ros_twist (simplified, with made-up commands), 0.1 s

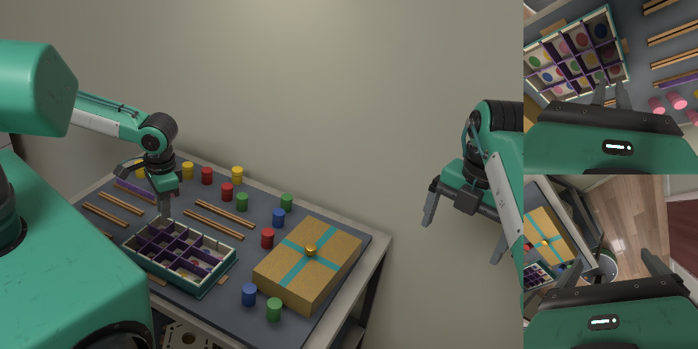R 646 -301 316, 0 0 -100, 0 -100 0, 110. L 483 301 95, -1 -1 -100, 31 95 -1, 18. Base. Camera -39 -472 858, 61 55 -58, 70 -72 5

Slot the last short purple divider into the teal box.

right_twist: {linear: {x: 0.000, y: 0.000, z: 0.000}, angular: {x: 0.00, y: 0.00, z: 0.00}}
right_gripper: {position: 0.110}
left_twist: {linear: {x: 0.022, y: 0.119, z: 0.001}, angular: {x: -0.01, y: 0.02, z: -0.69}}
left_gripper: {position: 0.018}
cmd_vel: {linear: {x: 0.000, y: 0.000}, angular: {z: 0.00}}
